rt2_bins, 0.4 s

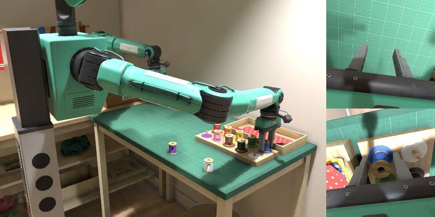R 678 -469 849, -1 0 -100, -99 -11 2, 47. L 536 156 960, 2 -15 -99, -99 -12 0, 50. Base. Camera -277 -1254 1395, 49 81 -31, 85 -52 -2

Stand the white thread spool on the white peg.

0 122 130 159 128 128 128 145 128 128 128 128 128 128 140 128 128 128
